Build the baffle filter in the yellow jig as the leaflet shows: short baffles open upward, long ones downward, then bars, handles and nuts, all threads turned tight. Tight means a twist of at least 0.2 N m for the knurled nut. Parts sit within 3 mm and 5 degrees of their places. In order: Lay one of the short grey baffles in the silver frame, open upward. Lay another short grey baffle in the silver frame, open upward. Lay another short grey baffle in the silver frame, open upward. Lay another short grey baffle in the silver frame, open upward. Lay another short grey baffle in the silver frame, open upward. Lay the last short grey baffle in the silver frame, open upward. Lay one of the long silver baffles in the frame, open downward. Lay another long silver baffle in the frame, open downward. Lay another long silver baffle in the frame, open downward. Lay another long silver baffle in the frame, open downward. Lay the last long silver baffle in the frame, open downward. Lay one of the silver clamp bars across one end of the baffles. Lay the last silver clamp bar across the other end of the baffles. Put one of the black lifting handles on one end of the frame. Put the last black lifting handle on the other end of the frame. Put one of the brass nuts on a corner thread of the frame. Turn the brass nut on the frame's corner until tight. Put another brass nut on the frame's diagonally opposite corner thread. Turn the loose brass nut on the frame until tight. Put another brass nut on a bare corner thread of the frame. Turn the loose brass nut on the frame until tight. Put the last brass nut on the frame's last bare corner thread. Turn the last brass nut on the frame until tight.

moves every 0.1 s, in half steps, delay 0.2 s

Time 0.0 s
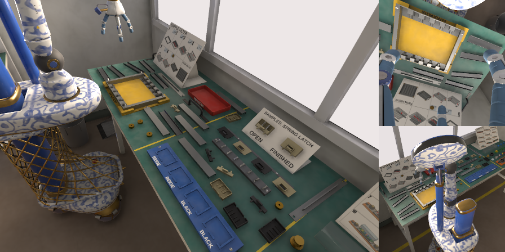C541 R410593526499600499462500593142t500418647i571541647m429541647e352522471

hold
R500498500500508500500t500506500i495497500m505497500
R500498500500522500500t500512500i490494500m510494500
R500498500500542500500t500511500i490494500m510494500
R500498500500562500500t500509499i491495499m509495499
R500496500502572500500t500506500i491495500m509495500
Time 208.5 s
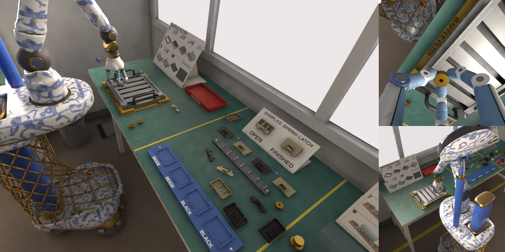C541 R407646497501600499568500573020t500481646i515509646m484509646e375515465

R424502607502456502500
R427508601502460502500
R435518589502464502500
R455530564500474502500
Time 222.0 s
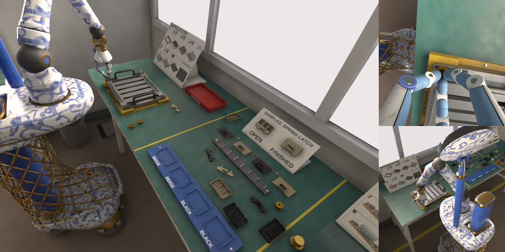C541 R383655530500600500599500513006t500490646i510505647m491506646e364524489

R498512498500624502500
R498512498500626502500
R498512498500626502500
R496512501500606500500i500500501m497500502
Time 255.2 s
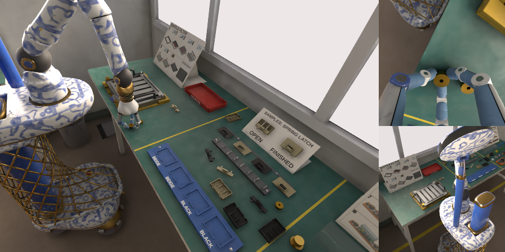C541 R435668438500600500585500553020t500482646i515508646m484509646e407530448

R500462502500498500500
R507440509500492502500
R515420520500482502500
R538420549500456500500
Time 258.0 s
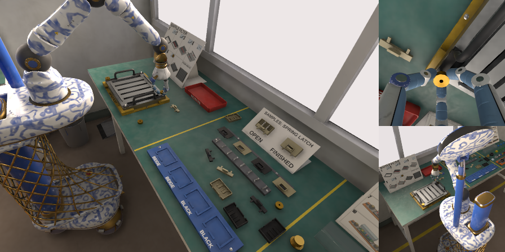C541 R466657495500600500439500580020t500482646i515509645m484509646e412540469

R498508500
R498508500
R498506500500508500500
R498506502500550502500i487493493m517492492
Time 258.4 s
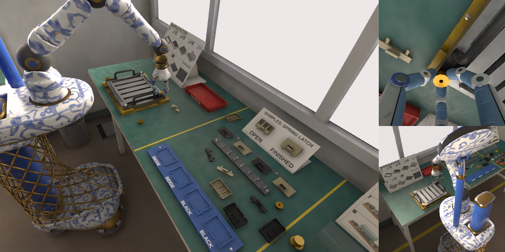C541 R467658495500600500440500580020t500482646i515509645m483508646e412540469

R498506502500594502500
R498506502500616502500
R498506500502622500500e483506543
R498506500502624500500
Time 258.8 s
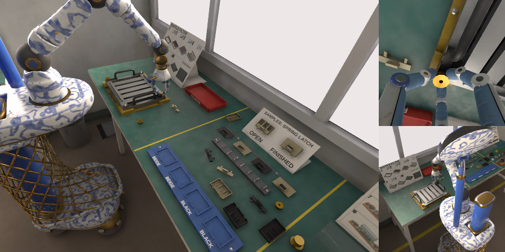C541 R467659495500600500480500598020t500482646i515508645m484509646e411541473

R498506500500624502500
R498506500500622502500
R498506500500622502500
R498506500500624502500
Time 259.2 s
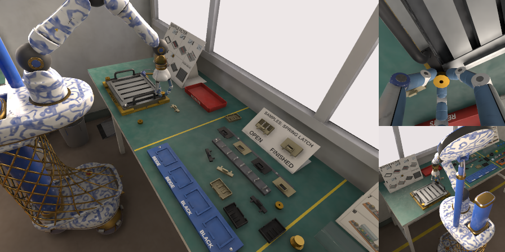C541 R467659495500600500563500577020t500482645i515508645m484510646e407542482

R498506500502624502500
R498506500502624500500
R498506498500622500500e482520541
R498506498500622502500i484494493m515489492
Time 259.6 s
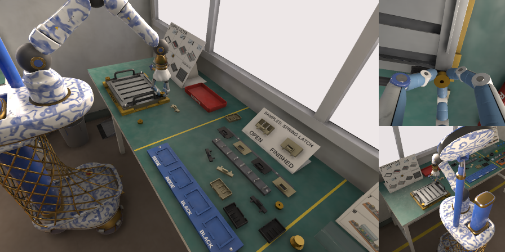C541 R467659495500600500599500511020t500483645i516508645m484510646e405544487

R498506500500616502500
R498506500500574500500
R496506501500530500500
hold
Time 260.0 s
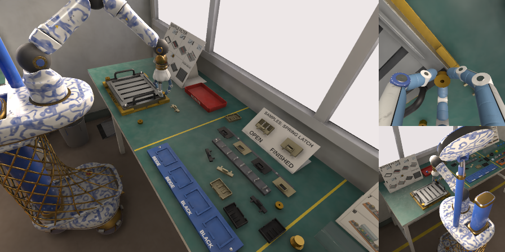C541 R467659495500600500573500431020t500483645i517508646m485510646e402548494

hold
Rt500507497i487496494m511491494
Rt500502499i495499498m504497498
R498504498t500499500i501500500m499500500
R498502498t500499500i501500500m499501500
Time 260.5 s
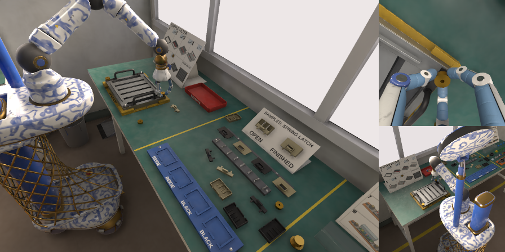C541 R467659495500600500563500422021t500482645i517509646m485511646e401548495

R498496500m499500500
R500480500i499500500
R502468500500492500500
R502472500500452500500
R502484500500410500500i499500500m499500500
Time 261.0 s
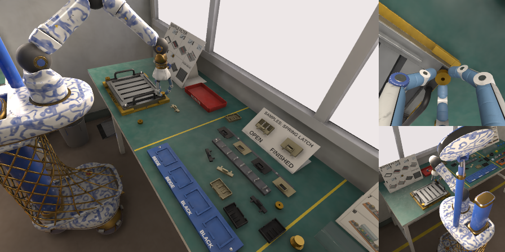C541 R467656495500600500564500423024t500481645i519510646m483511646e401547495

R502492500500390500500t500498500i500501500
R502496500498386500500t500498501m498500500e510486474
R500498500498384500500t500498501
R500500500500384500500m499500501
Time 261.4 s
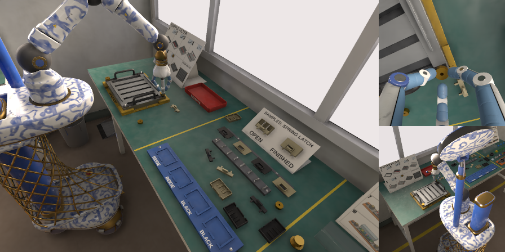C541 R467653495500600500597500476025t500480645i518510646m483511646e401543489

R500500500500384500500i501501501
R500500500500386500500t500499500
R500498500500386500500
R500498500500392500500
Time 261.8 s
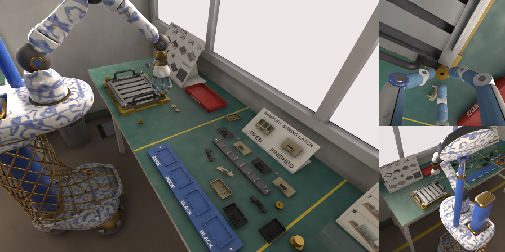C541 R467653495500600500576500565027t500479646i519511647m481511647e405540481

R500500500500430500500e504498487
R500500500
hold
hold
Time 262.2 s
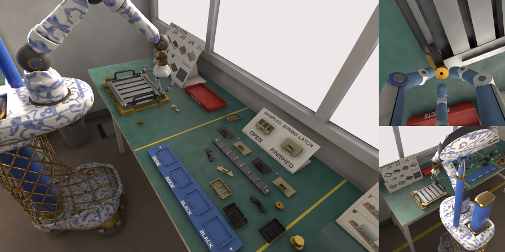C541 R467653495500600500534500594028t500478646i519511647m481511647e407539477

hold
hold
R500500500498450498500t500505501i495497500m505497500
R500500500498402498500t500510501
R500500498500380500500t500507500i495497499m505497499
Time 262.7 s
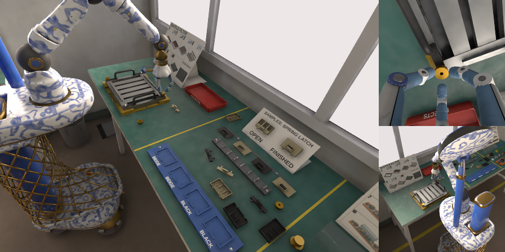C541 R467653495500600500534500594028t500478646i519511647m481511647e407539478

R500500498500378500500t500506499i494497499m505497499
R500500500500378500500t500504498i495497498m505497498
R500500500498378500500t500514493i483490490m516490490
R500500500500378498500t500501500i499499500m501499500
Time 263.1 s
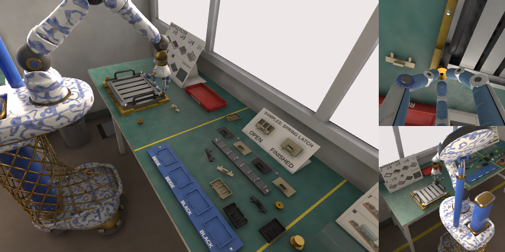C541 R467653495500600500447500585012t500487647i512507646m488507646e410538469

R500500500500388498500t500507496i490494494m510494494
R500498500500428500500t500496502i503502503m496502503
R500500500t500499501i501501501m498501501
R500508500500496500500i500500501m499501501
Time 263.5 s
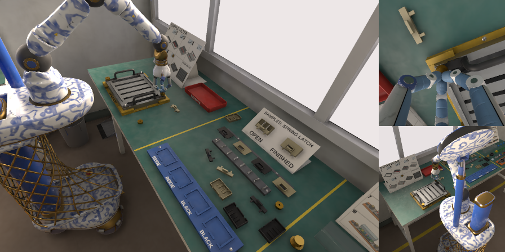C541 R467653495500600500403500526000t500492645i507504644m493504644e413539463

R500516500500508500500t500498501i502501501m498501501
R500514500500548500500m499501502e496504523
R498508500500592500500e487498534
R498508500500616500500t500497502i503501502e486500537
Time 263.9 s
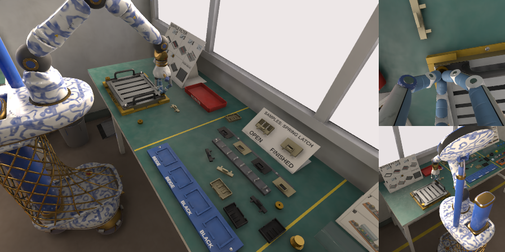C541 R467655495500600500401500515003t500491645i508505645m491505645e414540463

R498508498502620502500t500497502i502502502m497502502e488502536
R498508498502620502500i502503502
R498508500500620502500t500496502i503503502
R498508500500620502500m496502502
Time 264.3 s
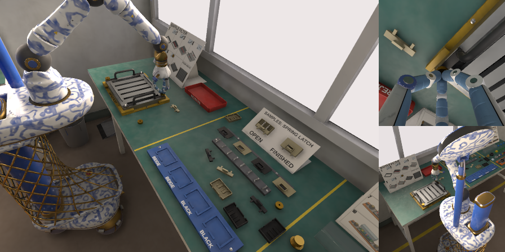C541 R467655495500600501446500584003t500491646i508504646m492505646e410539471

R498508500500620502500t500495502
R498508500500620502500i504504502m495502502
R498508500500620502500t500494503i504504503
R498508500502620500500
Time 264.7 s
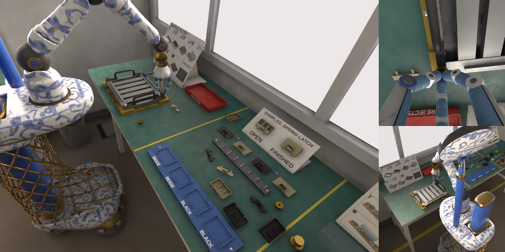C541 R467655495500600500528500596003t500490646i509504646m492505646e407540478

R498508500502620500500i505504503m495503503e484514541
R498510500500620500500t500494503
R498510502500620502500
R498510502500620502500t500493503i505505503m495502502
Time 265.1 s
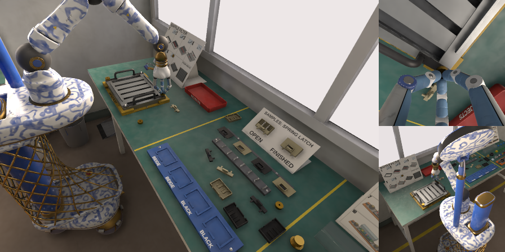C541 R467655495500600500586499550005t500490646i509505646m491506646e405541483

R498510502502620500500
R498510502500620500500
R498510500500620500500
R500510500500620500500
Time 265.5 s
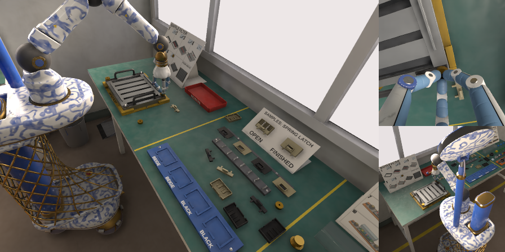C541 R467655495500600500595500467006t500489646i510505646m490506646e402544491

R500510500502620500500e486530537
R500510500500620500500t500501500
R498510500500620502500t500504498
R498510500502620500500t500505498m496501503
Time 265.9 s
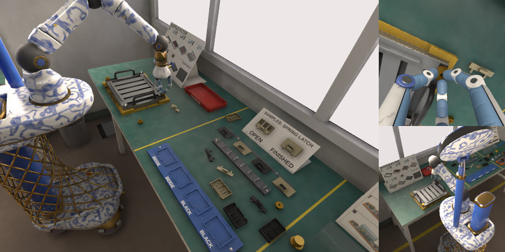C541 R467655495500600500527500404010t500484649i510505647m490506646e398550499

R500510500502612500500
R500510500500572500500i504506503
R500510500500530500500
hold
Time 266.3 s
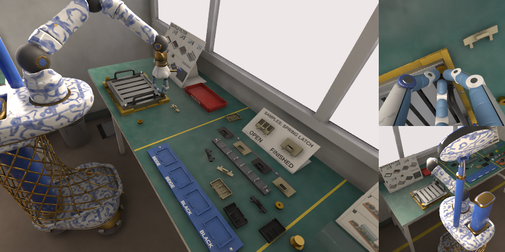C541 R467655495500600500449500414007t500488647i510505647m490506647e396554503

Rt500501499i504505502
hold
R500504500
R500496500500492500500
R500496500498452500500i503504502
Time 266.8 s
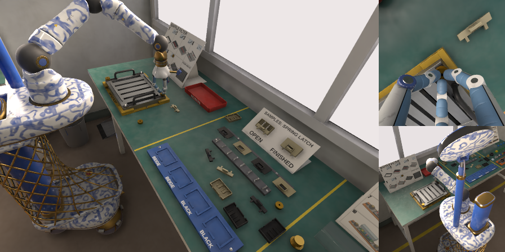C541 R467654495500600500444500417008t500489646i511507647m490506647e396554503

R500496500498406500500i499500500m497501501e508482485
R500498500500382500500i497497499m501500499
R500498500500378500500i497496498m503499498
R500500500500378500500m503499498
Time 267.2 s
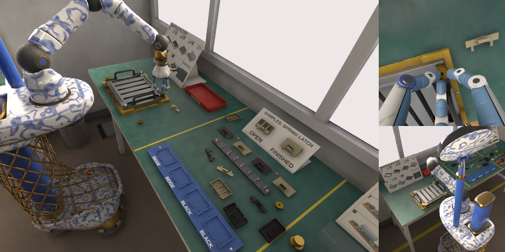C541 R467654495500600500498500400011t500489646i512509648m487507649e397550500

R500500502500378500500
R500500500498378500500e512484472
R500498500498378500500
R500498500500378500500
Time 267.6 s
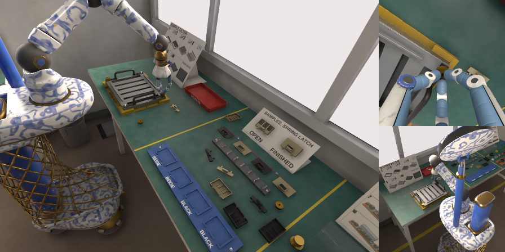C541 R467654495500600500569500427008t500489646i511506647m489506647e399546495

R502498500500378500500
R500500498498378500500
R500500500498378500500e514488472
R500500500500378500500
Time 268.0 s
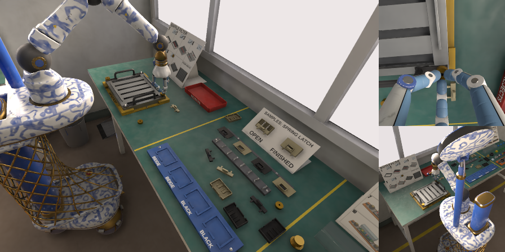C541 R467654495500600500600500508008t500489646i511506647m489506647e402542488

R500500500500380500500
R500500498498380500500
R500498500498378500500
R500500500500378500500
